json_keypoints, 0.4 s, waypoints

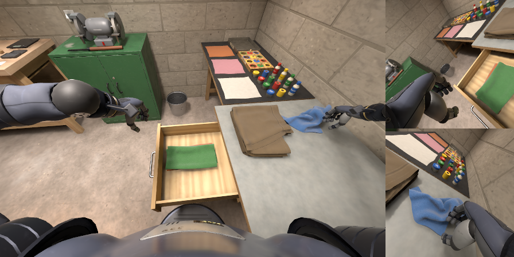R 530 -672 879, 0 1 -100, 100 -10 0, 30, tips 15 25 124, 21 69 125, 4 70 125, -13 70 121, -28 72 109. L 427 191 1003, 0 0 -100, -97 26 0, 38, tips 15 -21 124, 21 -73 125, 4 -73 125, -13 -74 122, -27 -76 109. Base. Head 0 53. Camera 125 0 1369, 61 0 -80, 0 -100 0
{"right": {"points": [529.6, -673.1, 998.6, 504.9, -670.0, 878.6, 554.2, -674.8, 878.6], "thumb": [15.3, 24.7, 124.3], "index": [21.0, 69.0, 125.5], "middle": [4.1, 69.6, 125.2], "ring": [-12.8, 69.9, 121.4], "little": [-28.0, 72.0, 109.4]}, "left": {"points": [427.3, 191.1, 1122.5, 399.4, 198.5, 1002.5, 455.2, 183.5, 1002.5], "thumb": [14.8, -20.5, 124.5], "index": [20.9, -73.3, 125.4], "middle": [4.2, -73.3, 125.3], "ring": [-12.9, -74.2, 121.9], "little": [-27.5, -76.0, 108.8]}, "base": [0.0, 0.0, 0.000], "head": [0.000, 0.919]}

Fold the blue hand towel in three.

{"right": {"points": [535.5, -684.9, 948.3, 510.6, -681.5, 828.4, 560.0, -688.6, 828.3], "thumb": [15.2, 24.8, 124.3], "middle": [4.1, 69.5, 125.2], "ring": [-12.8, 69.8, 121.5], "little": [-27.9, 72.7, 109.4]}, "left": {"points": [427.5, 191.5, 1121.9, 399.3, 198.9, 1002.0, 455.6, 183.8, 1001.9], "thumb": [14.8, -19.9, 124.6], "index": [20.8, -73.5, 125.6], "middle": [4.2, -73.1, 125.2], "ring": [-13.0, -74.0, 121.9], "little": [-27.4, -75.8, 108.8]}, "base": [0.0, 0.0, 0.001], "head": [-0.001, 0.919]}
